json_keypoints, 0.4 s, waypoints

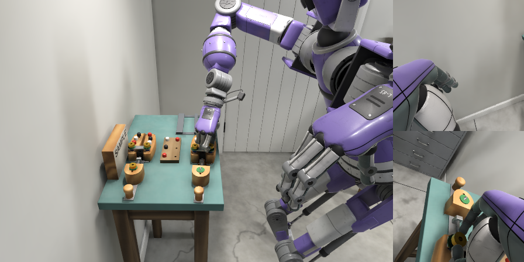R 401 -29 55, 0 0 -100, 39 92 0, 8, tips 17 31 107, 18 63 108, 6 44 74, -10 41 65. L 269 441 332, -1 0 -100, -98 -18 0, 96, tips 15 12 123, 21 -106 124, 4 -106 125, -13 -107 122. Base. Camera 438 709 573, 1 -85 -52, -100 -1 0
{"right": {"points": [401.6, -29.2, 175.1, 395.9, -42.0, 55.1, 406.9, -16.3, 55.1], "thumb": [17.1, 30.6, 106.6], "index": [17.6, 63.5, 108.0], "middle": [6.1, 43.6, 74.0], "ring": [-10.4, 40.6, 65.5]}, "left": {"points": [269.8, 440.6, 451.9, 212.1, 430.4, 332.2, 326.2, 450.9, 331.6], "thumb": [15.1, 12.0, 123.1], "index": [21.1, -105.7, 124.2], "middle": [4.0, -106.2, 125.3], "ring": [-12.5, -106.9, 121.5]}, "base": [0.0, 0.0, 0.000]}

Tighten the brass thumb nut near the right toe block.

{"right": {"points": [400.6, -28.3, 174.3, 395.0, -36.6, 54.3, 406.1, -19.9, 54.3], "thumb": [17.9, 36.1, 102.8], "index": [18.7, 55.3, 104.4], "middle": [6.1, 43.6, 71.0], "ring": [-10.4, 40.6, 62.5]}, "left": {"points": [270.1, 440.9, 452.3, 212.5, 430.6, 332.5, 326.8, 450.2, 332.0]}, "base": [-0.2, -0.2, 0.000]}
